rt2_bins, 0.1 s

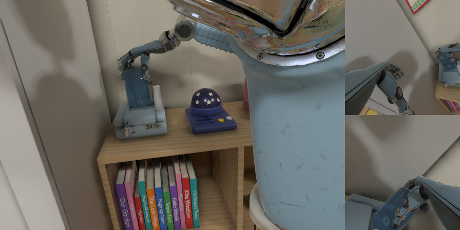R 640 -186 179, 17 6 -98, 93 34 18, 85, tips 16 38 128, 25 137 127, 6 141 127, -11 137 123, -28 135 107. L 420 107 430, 0 0 -100, -100 0 0, 108, tips 16 -23 126, 25 -155 127, 6 -155 127, -11 -156 122, -28 -156 103. Camera -1 348 343, 63 -69 -36, -76 -64 -9

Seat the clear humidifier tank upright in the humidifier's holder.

0 128 127 126 128 128 128 90 128 128 128 128 128 128 128 128 128 128 128 128 128 128 128 128 128 128 128 128 128 0 128 128 128 128 128 128 128 128 128 128 128 128 128 128 128
